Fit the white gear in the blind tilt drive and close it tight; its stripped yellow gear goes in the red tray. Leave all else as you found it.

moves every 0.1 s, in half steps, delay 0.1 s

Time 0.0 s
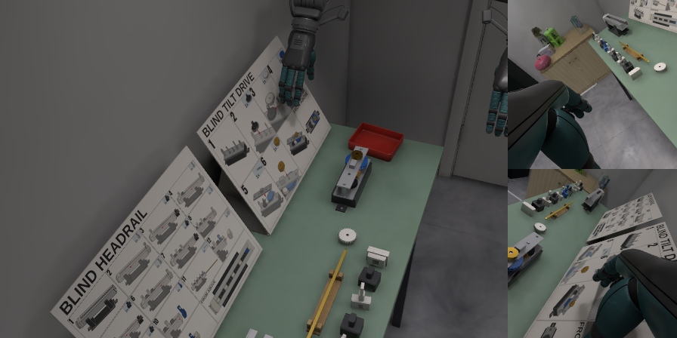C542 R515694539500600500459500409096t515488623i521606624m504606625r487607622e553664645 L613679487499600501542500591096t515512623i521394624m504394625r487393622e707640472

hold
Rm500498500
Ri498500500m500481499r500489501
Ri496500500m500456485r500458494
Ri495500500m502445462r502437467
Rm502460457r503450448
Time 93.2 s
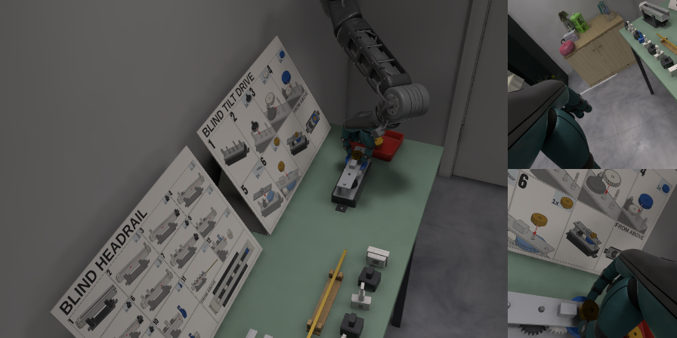C542 R545719505499600500434499575017t515524624i518569626m507544563r490543556e538646568 L631665478499600500525500597096t515512623i521394624m504394625r487393622e726626480

R509470499500480500500i498501500m500500506r500499506
R516462499500470500500m499500506r500499505
R524460496500466500500r500499504
R530460495500466500500m500500503
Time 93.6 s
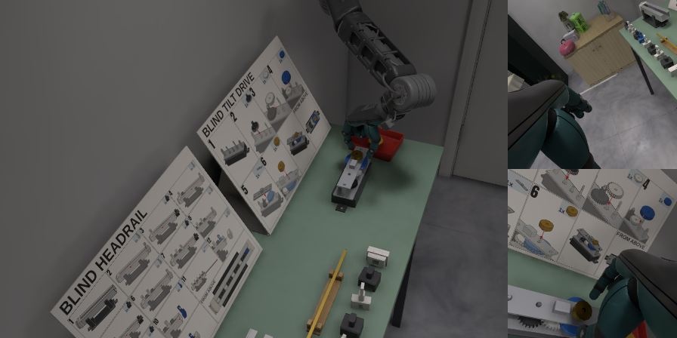C542 R547714505499600500424499565023t515520624i515573626m507543571r490541563e537644570 L631665478499600500525500597096t515512623i521394624m504394625r487393622e726626480

R532462494500466500500
R534464494500464500500m500500501
R536464493500464500500r500500501
R534468494500468500500
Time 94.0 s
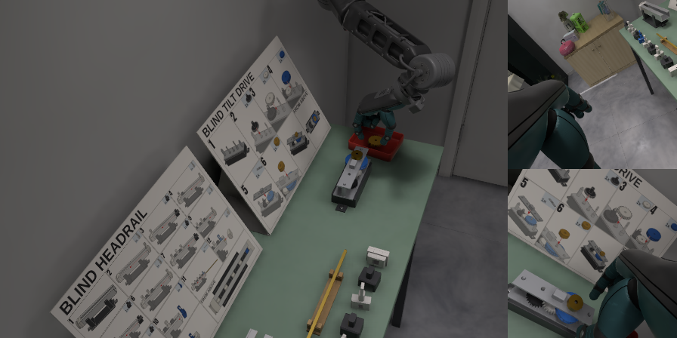C542 R554705504500600500410500543023t515520624i515573626m506543574r490540565e535641571 L631665478499600500525500597096t515512623i521394624m504394625r487393622e726626480

R530474495500472500500
R518484498500482500500
R506494498
hold
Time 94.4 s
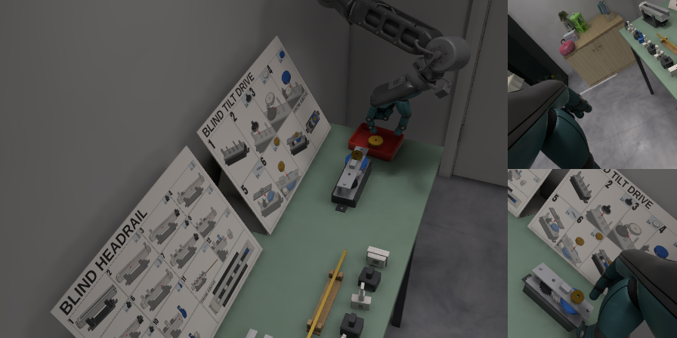C542 R560700503499600500403500524023t515520624i515573626m506543574r490540566e535639571 L631665478499600500525500597096t515512623i521394624m504394625r487393622e726626480

hold
hold
hold
hold
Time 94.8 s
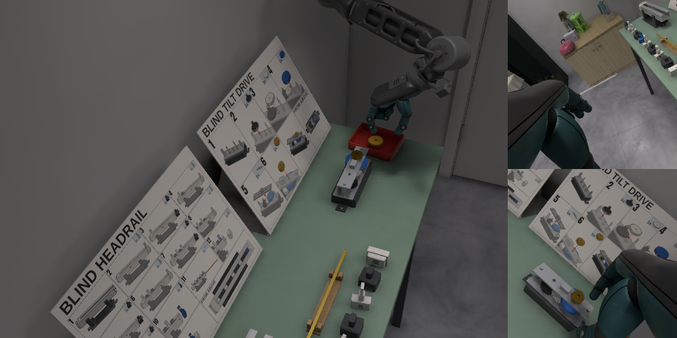C542 R560700503500600500403500524023t515520624i515573626m506543574r490540566e535639571 L631665478499600500525500597096t515512623i521394624m504394625r487393622e726626480

hold
hold
hold
hold
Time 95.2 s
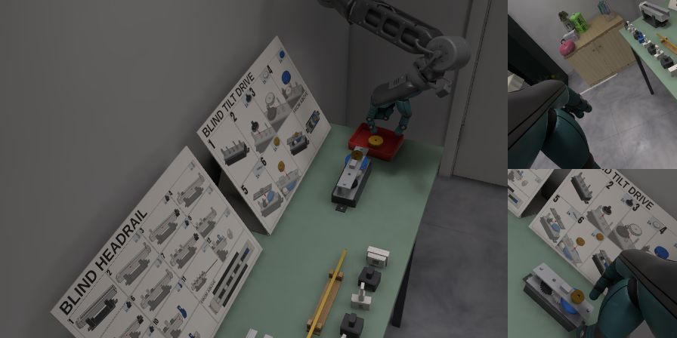C542 R560700503500600500403500524023t515520624i515573626m506543574r490540566e535639571 L631665478499600500525500597096t515512623i521394624m504394625r487393622e726626480

done
